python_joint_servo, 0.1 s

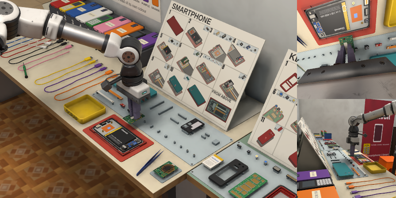R joints -34 107 109 98 76 69 -44, 753 -111 48, 1 0 -100, 27 96 0, 8. Torso joints 618. Camera -232 -897 949, 67 49 -56, 57 -82 -5
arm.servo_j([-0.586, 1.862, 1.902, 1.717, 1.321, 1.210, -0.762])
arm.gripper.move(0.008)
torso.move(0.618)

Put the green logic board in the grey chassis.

arm.servo_j([-0.727, 1.897, 1.899, 1.888, 1.342, 1.170, -0.783])
arm.gripper.move(0.000)
